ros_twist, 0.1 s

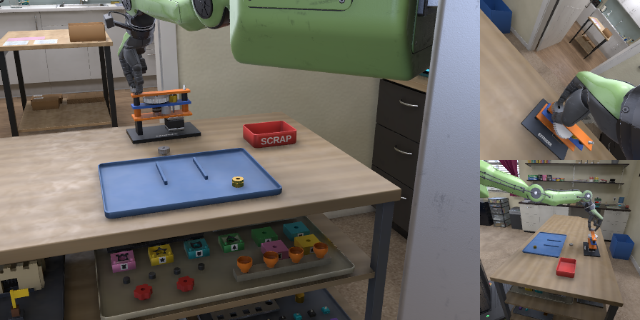R 713 -403 989, -14 -2 -99, 90 -42 -12, 11, tips 16 29 124, 15 65 125, 6 44 68, -10 41 60. Base. Camera -135 445 1245, 51 -78 -36, -84 -54 -1

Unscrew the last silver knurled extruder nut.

twist: {linear: {x: 0.002, y: 0.004, z: 0.002}, angular: {x: -0.96, y: 0.21, z: 1.55}}
gripper: {position: 0.000}
thumb: {thumb_x: 0.001, thumb_y: -0.017, thumb_z: 0.009}
index: {index_x: -0.001, index_y: 0.015, index_z: 0.010}
middle: {middle_x: 0.000, middle_y: 0.000, middle_z: 0.000}
ring: {ring_x: 0.000, ring_y: 0.000, ring_z: 0.000}
cmd_vel: {linear: {x: 0.000, y: 0.000}, angular: {z: 0.00}}
